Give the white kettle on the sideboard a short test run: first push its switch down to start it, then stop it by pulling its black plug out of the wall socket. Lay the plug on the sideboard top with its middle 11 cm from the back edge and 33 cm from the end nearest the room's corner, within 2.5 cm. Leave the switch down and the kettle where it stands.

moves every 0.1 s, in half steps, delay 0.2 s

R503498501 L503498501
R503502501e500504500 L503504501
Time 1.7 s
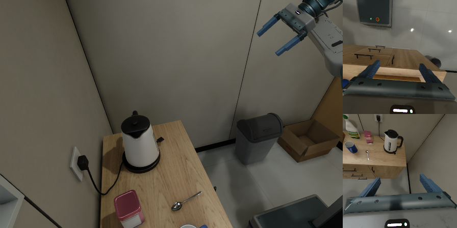C539 R585556417432573505475471592110e663550487 L607619214500600500526500403110e673503204

R503516501e500516500 L503516501e498518501
R503534501e500534500 L502534499e500536500
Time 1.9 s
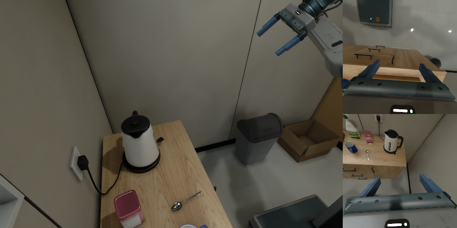C539 R585556417432573505475471592110e662550487 L607620214500600500526500403110e673503204

R502550499e488558503 L502550499e497550499
R502560499e467582508 L502560499e493556497
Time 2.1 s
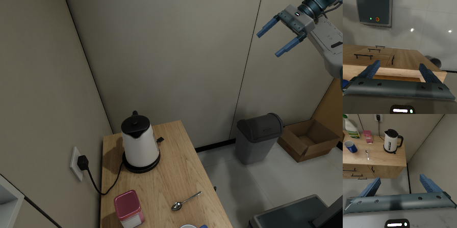C539 R585559417432573505475471592110e662553487 L608623214500600500526500403110e673506204

R503558501e464582508 L503558501e493554497
R501552502e485562503 L501550502e497550499
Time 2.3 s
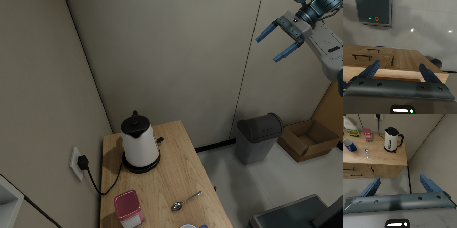C539 R585565416432573504475471592110e659560488 L608628214500600500526500403110e672511204

R504548502e500550500 L503546501e498548501
R504540499e521530495 L504540499e504546502
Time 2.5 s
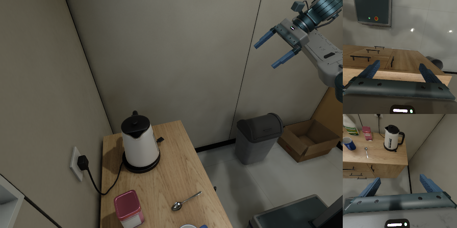C539 R584570417432573504475471592110e657567488 L607634215500600500526500403110e672516204

R506526498e542506491 L503528498e508538504
Re538492491
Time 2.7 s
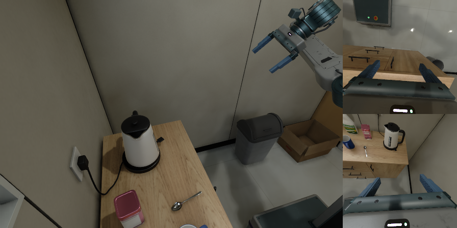C539 R584574417432573504475471592110e658571488 L607638215500600500526500403110e672520204

hold
hold
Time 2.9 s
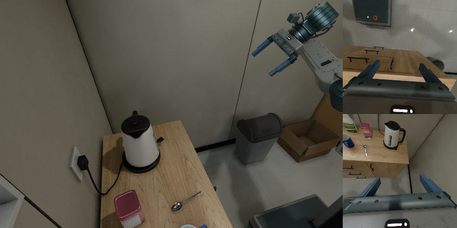C539 R585576417432573505475471592110e663570487 L607639214500600500525500403110e673523204

L501500502
hold
